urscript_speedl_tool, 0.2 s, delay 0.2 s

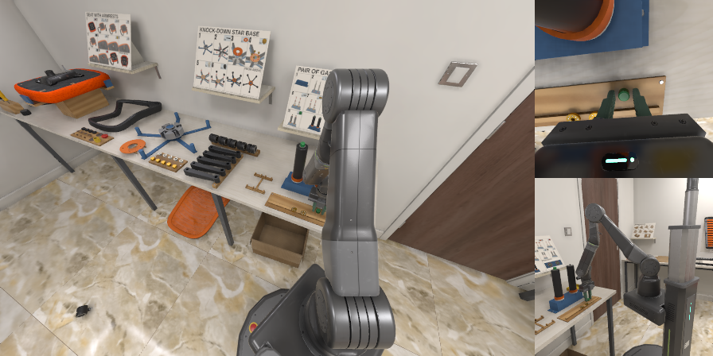R 236 724 498, 0 100 0, 91 0 -42, 31. Base. Camera 744, 0 72 70, 100 0 0

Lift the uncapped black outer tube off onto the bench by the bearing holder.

speedl(in_tool([0.000, -0.002, -0.052, 0.00, 0.00, 0.00]), a=5)
rq_move(176)
set_base([0.000, 0.000, 0.00])
